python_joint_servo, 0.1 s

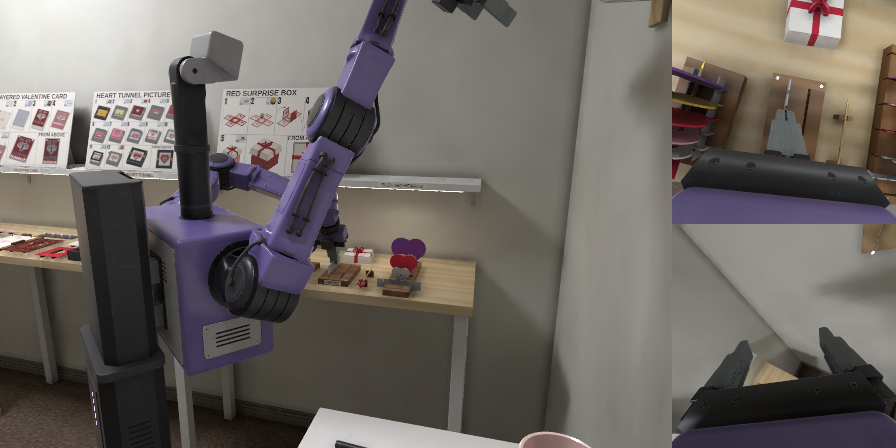R joints 156 14 72 25 68 104 -1, 547 -277 673, 89 -11 -44, -25 -93 -27, 94. L joints 124 46 56 112 53 94 74, 540 241 57, 36 29 -89, 63 -78 0, 1. Torso joints 561. Base. Camera -241 -913 496, 55 80 -23, 83 -56 0
right.servo_j([2.726, 0.240, 1.261, 0.444, 1.182, 1.816, -0.016])
right.gripper.move(0.094)
left.servo_j([2.156, 0.795, 0.975, 1.949, 0.917, 1.638, 1.290])
left.gripper.move(0.001)
torso.move(0.561)
base.move(0.000, 0.000, 0.000)

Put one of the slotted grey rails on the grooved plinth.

left.servo_j([2.149, 0.799, 0.975, 1.959, 0.907, 1.628, 1.307])
left.gripper.move(0.000)
